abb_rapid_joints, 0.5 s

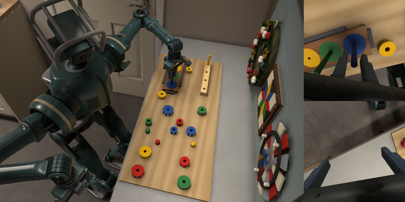R joints 28 105 -9 125 -67 98 -148, 291 -389 240, 0 0 -100, 0 100 0, 110. L joints 91 100 -91 129 90 -90 -167, 288 410 109, 0 0 -100, -27 -96 0, 26. Torso joints 344. Base. Camera 660 -532 1121, -30 56 -78, 88 48 0
T_ROB_R: MoveAbsJ [28.4,105.4,-9.1,125.0,-67.1,98.1,-148.4], vmax, fine, tool0;
T_ROB_R: g_MoveTo 110.0;
T_ROB_L: MoveAbsJ [91.0,99.9,-91.2,129.0,89.8,-90.2,-166.5], vmax, fine, tool0;
T_ROB_L: g_MoveTo 26.1;
Set_torso [343.5];
Set_base [0.0,0.0,0.0];

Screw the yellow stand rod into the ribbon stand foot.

T_ROB_R: MoveAbsJ [28.3,105.4,-8.9,125.0,-67.1,98.2,-148.4], vmax, fine, tool0;
T_ROB_L: MoveAbsJ [97.9,97.9,-84.4,121.4,96.3,-102.1,-153.8], vmax, fine, tool0;
T_ROB_L: g_MoveTo 29.4;
